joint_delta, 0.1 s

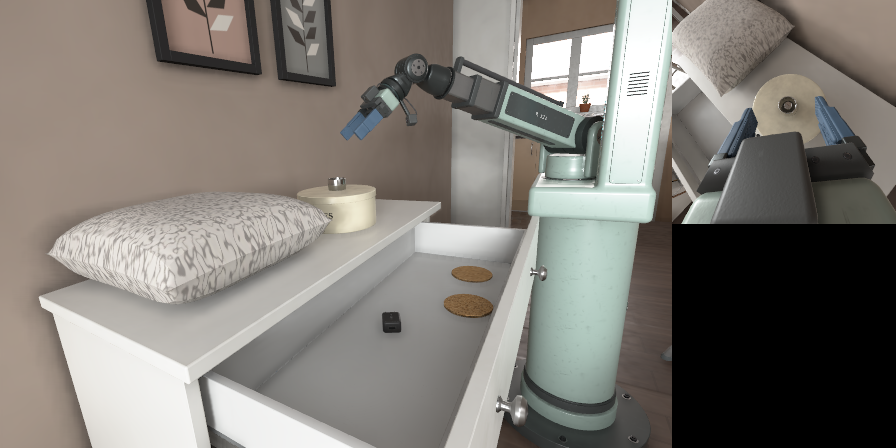R joints -51 109 62 48 0 -60 0, 515 577 380, 48 59 -65, 78 -63 0, 84. Camera 67 1358 377, 54 -81 -25, -84 -54 -7

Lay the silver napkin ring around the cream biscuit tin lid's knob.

done
